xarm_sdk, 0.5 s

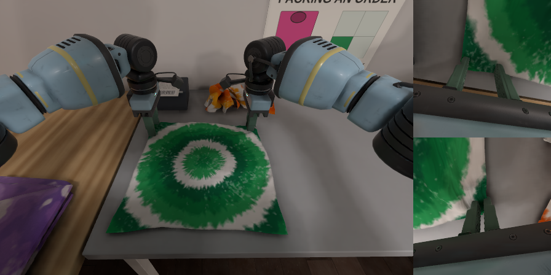R 681 -132 13, 0 0 -100, 100 1 0, 8. L 673 156 20, 0 0 -100, -100 0 0, 43. Base. Head 0 42. Camera 242 0 363, 74 0 -67, 0 -100 0
right.set_servo_cartesian([681.2, -132.5, 13.3, 179.9, -0.1, 90.4])
right.set_gripper_position(61)
left.set_servo_cartesian([673.1, 156.2, 20.1, -179.8, 0.0, -90.0])
left.set_gripper_position(336)
base.move(0.0, 0.0, 0.0)
head.move(-0.1, 42.0)

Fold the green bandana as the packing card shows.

right.set_servo_cartesian([681.5, -133.1, 9.3, 180.0, -0.1, 90.4])
right.set_gripper_position(39)
left.set_servo_cartesian([673.2, 156.2, 9.5, -179.8, 0.0, -90.0])
left.set_gripper_position(337)
base.move(0.0, 0.2, 0.0)
